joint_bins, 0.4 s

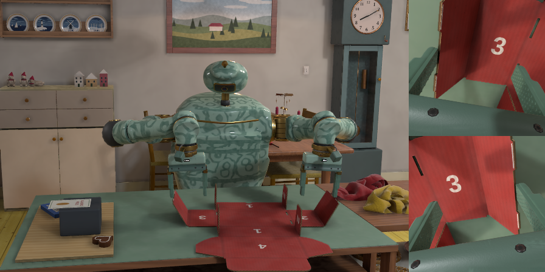R joints 112 39 -83 91 137 -120 102, 573 -185 84, 1 5 -100, -14 -99 -5, 91. L joints 114 31 -84 72 137 -122 76, 628 214 85, 0 -6 -100, -15 -99 5, 90. Torso joints 168. Base. Camera 2117 -384 545, -97 16 -18, 16 99 1

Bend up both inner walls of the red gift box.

118 147 131 139 120 133 116 209 119 141 132 127 119 131 112 208 128 128 128 128
